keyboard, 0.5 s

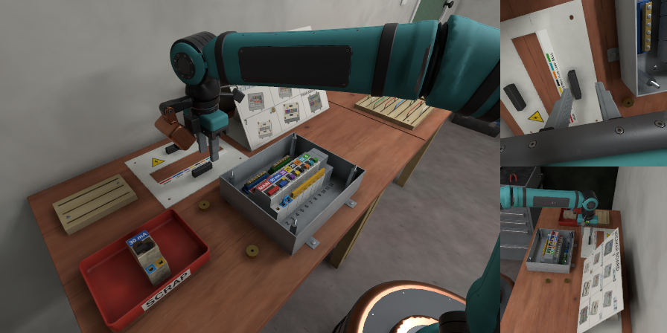R -92 385 495, 0 100 0, 70 0 -72, 36. Base. Camera 460, 2 66 75, 100 -3 0

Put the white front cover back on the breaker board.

> a8 f19 w3
